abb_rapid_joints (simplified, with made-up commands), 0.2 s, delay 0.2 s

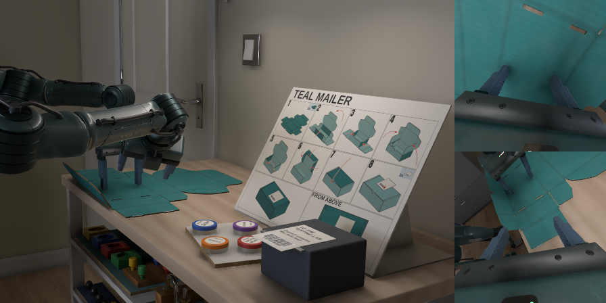R joints 42 55 -43 88 110 -70 -52, 494 -222 949, 10 76 -64, 93 -31 -22, 85. L joints 67 4 -76 62 63 -89 -31, 524 -4 870, 1 0 -100, -100 -6 -1, 80. Torso joints 432. Base. Camera 43 -1301 1204, 51 84 -18, 86 -52 1
T_ROB_R: MoveAbsJ [41.6,54.6,-42.9,87.8,110.0,-70.4,-51.6], v10, fine, tool0;
T_ROB_R: g_MoveTo 85.4;
T_ROB_L: MoveAbsJ [66.7,4.2,-75.7,62.4,63.4,-89.4,-30.9], v10, fine, tool0;
T_ROB_L: g_MoveTo 79.9;
Set_torso [431.6];
Set_base [0.0,0.0,0.0];

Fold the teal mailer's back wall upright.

T_ROB_R: MoveAbsJ [51.4,39.1,-46.4,59.0,114.3,-90.7,-65.8], v600, fine, tool0;
T_ROB_L: MoveAbsJ [64.8,7.1,-76.6,72.4,62.8,-91.1,-29.3], v200, fine, tool0;
